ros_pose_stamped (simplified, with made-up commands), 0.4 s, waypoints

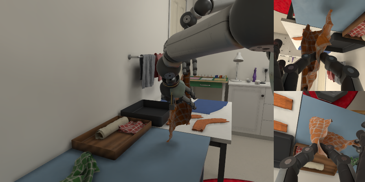R 473 -55 367, -1 2 -100, -36 93 2, 0, tips 0 -10 145, 23 77 145, 0 3 148, -23 89 140. L 483 108 256, 9 -75 -66, 99 16 -3, 0, tips 0 10 145, 23 -78 145, 0 -8 147, -23 -78 145. Camera 283 869 448, 43 -88 -19, -90 -44 0
right_pose: {position: {x: 0.4728, y: -0.0548, z: 0.3670}, orientation: {x: 0.181, y: -0.983, z: -0.012, w: 0.005}}
right_gripper: {position: 0.0000}
right_thumb: {thumb_x: 0.0000, thumb_y: -0.0099, thumb_z: 0.1455}
right_index: {index_x: 0.0230, index_y: 0.0774, index_z: 0.1450}
right_middle: {middle_x: 0.0000, middle_y: 0.0031, middle_z: 0.1479}
right_ring: {ring_x: -0.0230, ring_y: 0.0885, ring_z: 0.1404}
left_pose: {position: {x: 0.4827, y: 0.1078, z: 0.2556}, orientation: {x: 0.587, y: 0.697, z: -0.280, w: 0.303}}
left_gripper: {position: 0.0000}
left_thumb: {thumb_x: 0.0000, thumb_y: 0.0095, thumb_z: 0.1450}
left_index: {index_x: 0.0230, index_y: -0.0779, index_z: 0.1453}
left_middle: {middle_x: 0.0000, middle_y: -0.0075, middle_z: 0.1468}
left_ring: {ring_x: -0.0230, ring_y: -0.0779, ring_z: 0.1450}

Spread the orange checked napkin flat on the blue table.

right_pose: {position: {x: 0.4471, y: -0.0572, z: 0.3525}, orientation: {x: 0.329, y: -0.944, z: -0.026, w: 0.008}}
right_thumb: {thumb_x: 0.0000, thumb_y: 0.0012, thumb_z: 0.1395}
right_index: {index_x: 0.0230, index_y: 0.0775, index_z: 0.1449}
right_middle: {middle_x: 0.0000, middle_y: -0.0160, middle_z: 0.1375}
right_ring: {ring_x: -0.0230, ring_y: 0.0894, ring_z: 0.1396}
left_pose: {position: {x: 0.4528, y: 0.1219, z: 0.2698}, orientation: {x: 0.629, y: 0.705, z: -0.240, w: 0.223}}
left_thumb: {thumb_x: 0.0000, thumb_y: -0.0019, thumb_z: 0.1392}
left_index: {index_x: 0.0230, index_y: -0.0778, index_z: 0.1454}
left_middle: {middle_x: 0.0000, middle_y: 0.0104, middle_z: 0.1380}
left_ring: {ring_x: -0.0230, ring_y: -0.0780, ring_z: 0.1456}
